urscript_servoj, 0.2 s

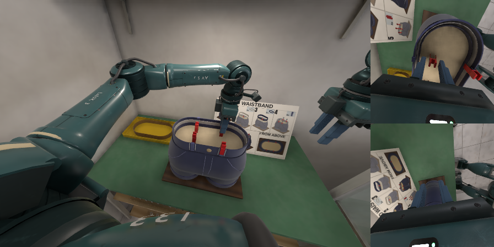R joints 121 38 -115 88 -65 87 -59, 498 -210 357, -1 0 -100, -98 -22 1, 32. L joints 97 19 -92 81 -84 91 -16, 506 55 282, 0 0 -100, -98 -21 0, 32. Torso joints 413. Base. Head 25 40. Camera 106 36 610, 69 32 -64, 42 -91 0
servoj([2.1139, 0.6670, -1.9999, 1.5393, -1.1375, 1.5259, -1.0220]) # right
rq_move(181) # right
servoj([1.6885, 0.3305, -1.6080, 1.4166, -1.4630, 1.5910, -0.2707]) # left
rq_move(180) # left
set_torso([0.413])
set_base([0.000, 0.000, 0.0000])
set_head([0.4356, 0.6986])

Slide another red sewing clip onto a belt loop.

rq_move(254) # left
set_head([0.4331, 0.6987])
